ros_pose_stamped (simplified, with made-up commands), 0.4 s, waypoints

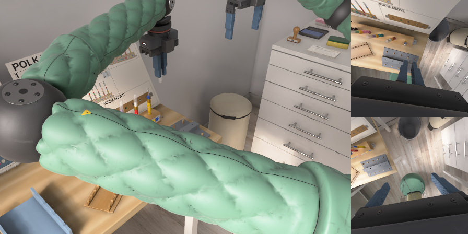R 636 -81 308, 0 0 -100, 0 -100 0, 110. L 753 138 196, 0 -1 -100, 12 -99 1, 11. Camera 108 635 620, 61 -53 -59, -65 -76 1
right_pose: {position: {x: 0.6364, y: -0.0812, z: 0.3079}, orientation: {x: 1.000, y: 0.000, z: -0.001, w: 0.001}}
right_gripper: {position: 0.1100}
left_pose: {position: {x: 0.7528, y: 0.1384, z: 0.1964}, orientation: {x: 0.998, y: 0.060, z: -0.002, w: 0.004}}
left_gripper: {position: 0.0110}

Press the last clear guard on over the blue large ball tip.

right_pose: {position: {x: 0.6361, y: -0.0809, z: 0.3081}, orientation: {x: 1.000, y: 0.000, z: 0.000, w: 0.001}}
left_pose: {position: {x: 0.7829, y: 0.1646, z: 0.1784}, orientation: {x: 0.998, y: 0.062, z: 0.000, w: 0.002}}
left_gripper: {position: 0.0000}
